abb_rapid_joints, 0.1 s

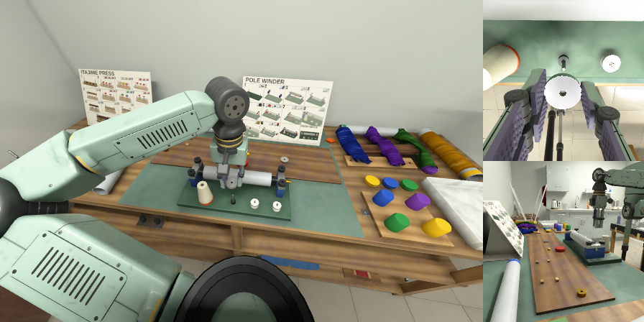R joints -78 105 64 132 61 99 127, 536 41 150, 0 0 -100, -11 -99 0, 33. Torso joints 618. Base. Head 2 45. Camera 237 3 530, 71 2 -71, 3 -100 0
MoveAbsJ [-77.7,104.9,63.6,131.5,61.3,98.8,126.8], vmax, fine, tool0;
g_MoveTo 32.9;
Set_torso [618.2];
Set_base [0.0,0.0,0.0];
Set_head [1.8,45.0];

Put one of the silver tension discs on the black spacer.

MoveAbsJ [-77.6,104.2,64.8,132.4,62.6,98.0,126.4], vmax, fine, tool0;
g_MoveTo 0.0;
Set_base [-0.1,0.2,0.0];
